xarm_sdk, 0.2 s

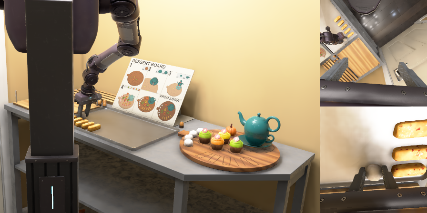R 570 -86 22, 18 16 -97, -67 74 0, 35. L 512 190 592, 0 0 -100, 0 100 0, 110. Base. Camera -1384 -116 665, 94 -17 -29, -16 -99 5
right.set_servo_cartesian([569.9, -86.4, 22.4, 179.8, 13.9, -138.0])
right.set_gripper_position(273)
left.set_servo_cartesian([512.4, 190.3, 591.6, 180.0, -0.1, 180.0])
left.set_gripper_position(850)
base.move(0.0, 0.0, 0.0)

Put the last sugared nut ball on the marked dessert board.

right.set_servo_cartesian([570.2, -86.9, 21.3, 179.8, 13.8, -138.0])
right.set_gripper_position(234)
left.set_servo_cartesian([512.7, 190.5, 591.3, 180.0, 0.0, 180.0])
base.move(0.0, 0.2, 0.0)
